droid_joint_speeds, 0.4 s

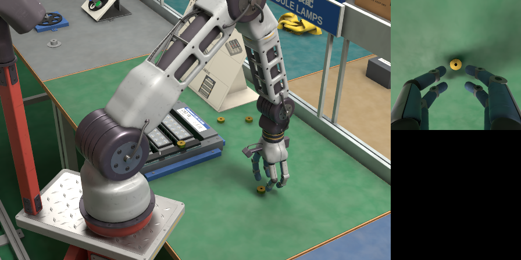R joints 30 46 116 1 18 -81, 661 -245 38, 0 0 -100, 64 77 0, 35, tips 18 -26 147, 18 26 147, -18 25 146, -18 -25 147. Torso joints 488. Base. Camera -666 -590 1128, 76 33 -56, 40 -92 0

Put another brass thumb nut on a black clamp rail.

[-0.01, 0.11, -0.01, -0.06, -0.08, 0.07, 0.72, 0.000, 0.000, 0.000, 0.000, 0.000, 0.000, 0.000, 0.000, 0.000, 0.000, 0.000, 0.000, 0.000, 0.000, 0.000, 0.000]
